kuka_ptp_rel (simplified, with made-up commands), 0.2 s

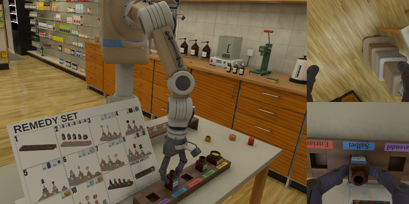R joints 58 94 -126 73 -23 17 -130, 75 -690 63, 0 -1 -100, -86 -50 0, 26, tips 0 -21 146, 0 22 146. L joints -26 147 34 114 -60 41 -114, 344 322 418, 0 0 -100, 0 -100 0, 126, tips 0 75 146, 0 -74 147. Torso joints 685. Base. Camera -167 -1325 547, 24 91 -33, 97 -23 6

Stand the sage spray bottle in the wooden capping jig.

R: PTP_REL {A1 0.09, A2 0.14, A3 0.20, A4 0.09, A5 -0.30, A6 -0.04, A7 -0.17}
R: GRIP(12.3)
R: SET_thumb({thumb_x 0.0, thumb_y -17.9, thumb_z 7.6})
R: SET_index({index_x 0.0, index_y 26.7, index_z 11.8})
